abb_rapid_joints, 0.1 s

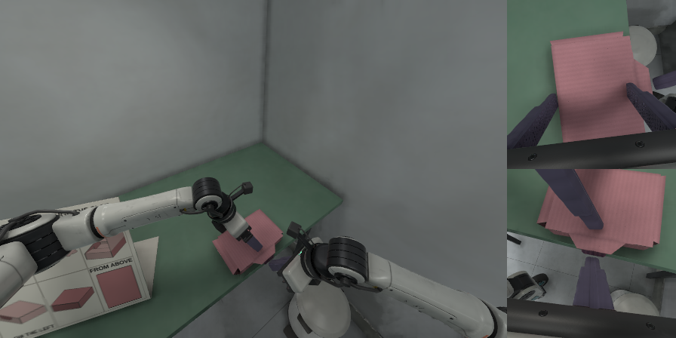R joints 26 43 -58 129 -142 72 28, 356 -63 37, 28 41 -87, 68 -73 -12, 0. L joints 61 30 -79 104 -119 71 21, 450 23 54, 17 -31 -94, -78 -62 6, 115. Torso joints 404. Base. Head 0 40. Camera 154 0 583, 77 0 -64, 0 -100 0
T_ROB_R: MoveAbsJ [25.6,42.8,-58.2,129.5,-141.9,72.3,27.9], vmax, fine, tool0;
T_ROB_R: g_MoveTo 0.0;
T_ROB_L: MoveAbsJ [60.9,30.3,-79.3,104.3,-118.7,71.4,20.7], vmax, fine, tool0;
T_ROB_L: g_MoveTo 114.8;
Set_torso [404.0];
Set_base [0.0,0.0,0.0];
Set_head [0.0,40.0];

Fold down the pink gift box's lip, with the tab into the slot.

T_ROB_R: MoveAbsJ [32.0,36.2,-59.4,128.4,-139.3,87.0,32.0], vmax, fine, tool0;
T_ROB_R: g_MoveTo 0.5;
T_ROB_L: MoveAbsJ [60.7,30.1,-79.8,104.0,-119.7,71.5,21.0], vmax, fine, tool0;
T_ROB_L: g_MoveTo 114.5;
Set_base [0.1,0.0,0.0];
